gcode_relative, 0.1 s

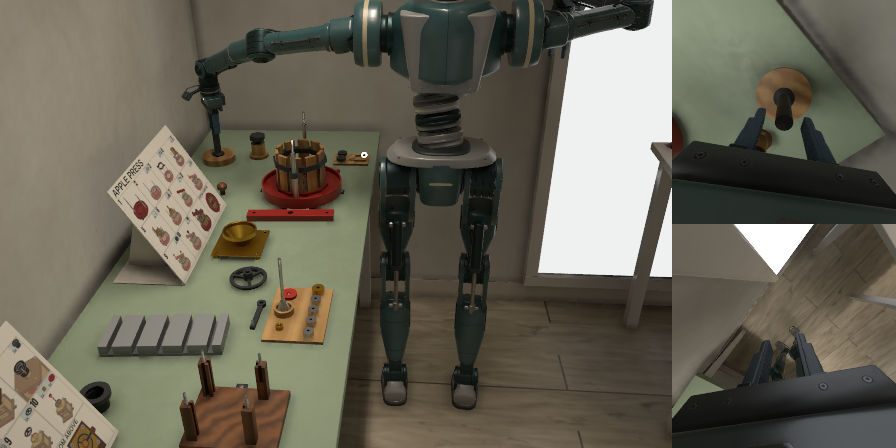R 422 -378 330, 0 -1 -100, -59 -81 1, 34. L 257 760 123, 0 0 -100, 86 51 0, 50. Base. Camera -1806 66 973, 85 12 -51, 12 -99 -4

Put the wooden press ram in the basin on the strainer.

T2 G91 G1 X-0.2 Y0.0 Z-3.7
